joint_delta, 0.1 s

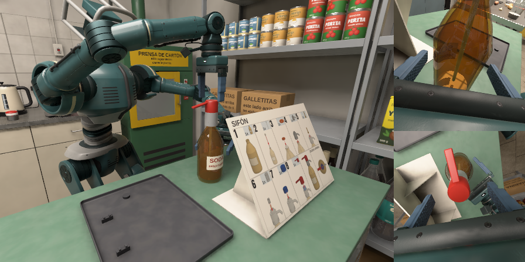R joints 115 4 -96 55 -67 100 -6, 530 -9 302, 1 1 -100, -85 53 0, 97. L joints 78 37 -101 78 -7 42 -104, 531 16 105, 4 -97 -25, -100 -4 -1, 110. Torso joints 393. Base. Camera 783 -618 382, -43 86 -29, 89 45 1

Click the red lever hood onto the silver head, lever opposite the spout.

R528508511507514526507512 L522547484515513536493500 B500500500
